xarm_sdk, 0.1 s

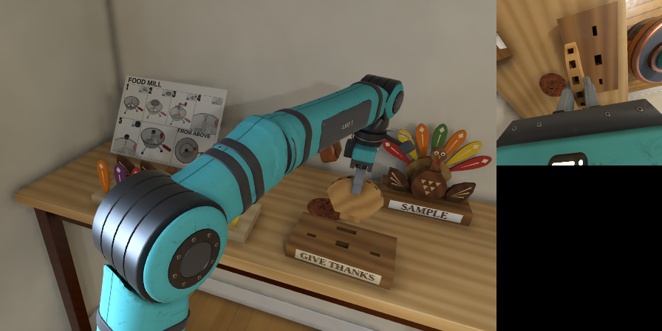R 751 -183 176, 0 0 -100, -100 -7 0, 18. Camera -8 -260 606, 79 39 -48, 46 -89 4
arm.set_servo_cartesian([750.6, -183.2, 176.1, -180.0, 0.1, -86.1])
arm.set_gripper_position(136)

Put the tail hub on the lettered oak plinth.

arm.set_servo_cartesian([750.6, -183.0, 170.7, -180.0, 0.1, -86.1])
arm.set_gripper_position(0)
